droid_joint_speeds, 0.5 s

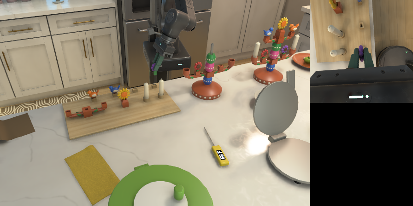R joints 2 29 98 -32 50 -83, 523 -164 1035, 10 -42 -90, -98 -21 -1, 11. Torso joints 488. Base. Camera 1571 -359 1613, -79 15 -59, 18 98 0

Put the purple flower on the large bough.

[-0.53, -0.20, 0.03, 0.11, 0.36, 0.35, 1.00, 0.000, 0.000, 0.000, 0.000]
